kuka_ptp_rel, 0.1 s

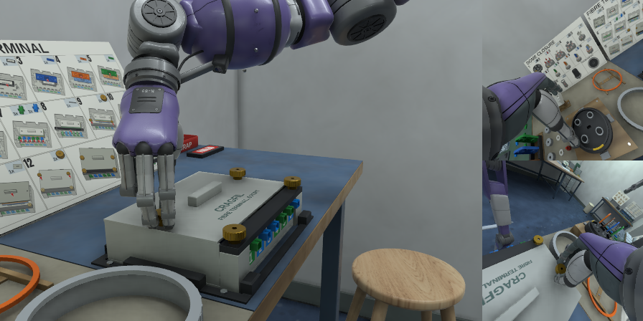R joints 68 16 -71 71 90 -72 -74, 425 35 73, 1 -1 -100, -45 90 -1, 21, tips 15 29 125, 24 65 126, 6 65 126, -10 40 66. L joints 64 91 -57 125 61 -55 43, 411 353 255, 0 0 -100, -100 0 0, 96, tips 15 12 123, 21 -106 124, 4 -106 125, -13 -107 122. Torso joints 511. Base. Camera 156 400 245, 41 -88 -25, -91 -42 -1

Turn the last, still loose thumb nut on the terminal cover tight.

R: PTP_REL {A1 0.83, A2 -1.84, A3 -0.34, A4 -3.08, A5 0.58, A6 -2.92, A7 -5.25}
R: GRIP(2.2)
R: SET_thumb({thumb_x 0.0, thumb_y 2.5, thumb_z 0.2})
R: SET_index({index_x 0.1, index_y 1.4, index_z -0.2})
R: SET_middle({middle_x 0.0, middle_y -2.1, middle_z 0.2})
L: PTP_REL {A1 0.01, A2 -0.01, A3 0.01, A4 0.07, A5 -0.04, A6 -0.06, A7 0.06}
